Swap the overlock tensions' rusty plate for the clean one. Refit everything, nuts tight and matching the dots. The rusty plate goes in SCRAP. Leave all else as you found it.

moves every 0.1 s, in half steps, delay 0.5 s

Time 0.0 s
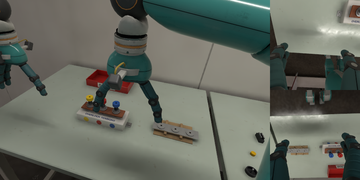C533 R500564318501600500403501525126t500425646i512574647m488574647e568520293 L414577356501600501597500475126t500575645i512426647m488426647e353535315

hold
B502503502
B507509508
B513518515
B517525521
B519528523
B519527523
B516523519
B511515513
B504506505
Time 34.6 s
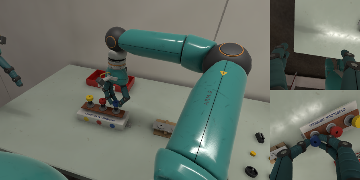C533 R489596367500600500409500542018t500481645i512516646m488516646e551537326 L388577366501600501599500485126t500575645i512426647m488426647e331535318

R500498500502380499500e501514504
R499498498500380500500
R499496498500382500500e498510504
R500494500500382500500
R500494497503380500500
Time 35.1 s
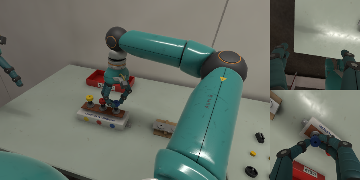C533 R489596367500600500422500437018t500481645i512516646m488516646e552542328 L388577366501600501599500485126t500575645i512426647m488426647e331535318

R500492497503388500500e500508503
R502498499500432500500
R500500500500476500500
hold
hold
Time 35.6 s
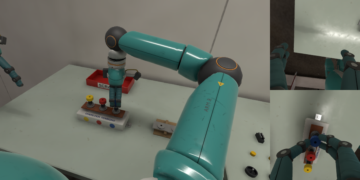C533 R488596367500600499512499401018t500481645i512516645m488516646e552545329 L388577366501600501599500485126t500575645i512426647m488426647e331535318

R500486500
R502472499500504500500
R507470486500526500500
R512476468498554501500e520478480
R524486445497578500500e535474467
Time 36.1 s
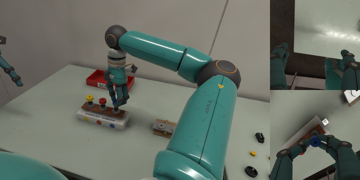C533 R488595367500600500561500421017t500482644i512516645m488516646e552546329 L388577366501600501599500485126t500575645i512426647m488426647e331535318

R532494424499596498500e548476455
R536500413499606498500e555480447
R536500410498608501500e554478440
R537504412497608500500e550480438
R534510417497610500500e544484441
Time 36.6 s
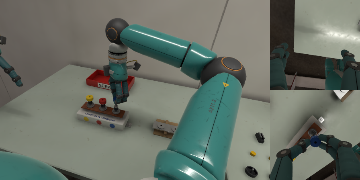C533 R490588362500600500537500407017t500482644i512516645m488516646e556541325 L388577366501600501599499485126t500575645i512426647m488426647e331535318

R527528434497610500500e536496453
R519546455497610500500e528504468
R510570475497610500500e514512488
R505584490499608498500
R503590497500604500500
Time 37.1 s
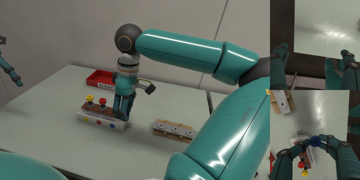C533 R500589338500600500442500419017t500482644i512516645m488516646e570536309 L388577366501600501599499485126t500575645i512426647m488426647e331535318

R500584500500594500500
R500562500500566500500
R500538500500536500500
R500516500
hold
